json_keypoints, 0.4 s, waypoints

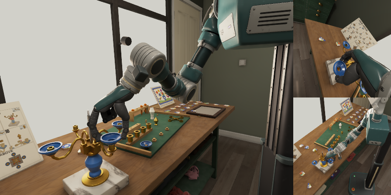R 425 171 221, 2 -2 -100, 98 21 2, 50, tips 15 14 124, 24 79 125, 6 79 125, -10 42 56, -22 42 51. Base. Camera 248 553 399, 19 -96 -19, -98 -18 -4
{"arm": {"points": [422.3, 173.4, 340.7, 390.7, 163.4, 220.2, 459.2, 177.9, 221.4], "thumb": [15.2, 14.0, 124.4], "index": [24.1, 78.7, 125.3], "middle": [6.3, 79.5, 125.5], "ring": [-10.4, 42.4, 55.9], "little": [-22.1, 42.3, 50.7]}, "base": [0.0, 0.0, 0.000]}

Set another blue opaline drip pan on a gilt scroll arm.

{"arm": {"points": [421.6, 173.2, 338.8, 396.9, 164.7, 218.4, 451.6, 176.3, 219.3], "thumb": [16.2, 29.0, 122.4], "index": [23.5, 71.0, 124.4], "middle": [6.2, 71.8, 124.1], "ring": [-10.2, 42.2, 56.2], "little": [-21.6, 41.9, 51.0]}, "base": [0.1, 0.0, 0.000]}
